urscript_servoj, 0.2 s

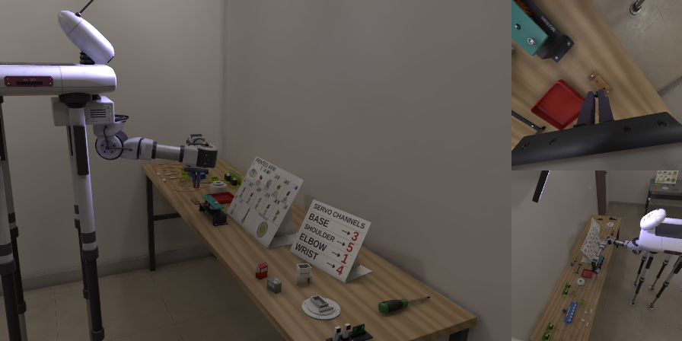R joints 24 82 -93 107 -99 90 23, 659 238 93, 0 0 -100, -87 50 0, 8. Torso joints 657. Base. Camera 3 -1717 741, 43 86 -27, 90 -44 3
servoj([0.4234, 1.4310, -1.6237, 1.8647, -1.7203, 1.5622, 0.3941])
rq_move(237)
set_torso([0.657])
set_base([0.000, 0.000, 0.0000])

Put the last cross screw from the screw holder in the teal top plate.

servoj([0.4466, 1.4590, -1.5954, 1.8864, -1.6849, 1.5832, 0.3454])
rq_move(255)
